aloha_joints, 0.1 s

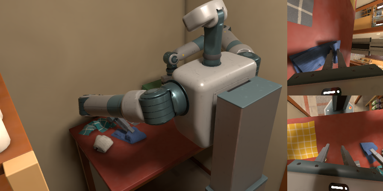R joints 93 41 -104 123 -85 77 -84, 450 -160 191, -17 5 -98, 27 96 0, 50. L joints 71 18 -106 52 -48 92 -39, 540 106 45, -71 -33 -62, -56 -26 79, 15. Torso joints 795. Base. Camera -520 660 980, 73 -46 -50, -56 -82 -7
[1.246, 0.313, -1.855, 0.903, -0.830, 1.608, -0.689, 0.12, 1.617, 0.712, -1.817, 2.153, -1.486, 1.346, -1.464, 0.39, 0.795, 0.000, 0.000, 0.000]

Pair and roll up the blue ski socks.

[1.245, 0.310, -1.855, 0.898, -0.830, 1.611, -0.691, 0.18, 1.617, 0.712, -1.817, 2.153, -1.486, 1.346, -1.464, 0.39, 0.795, 0.000, 0.000, 0.000]
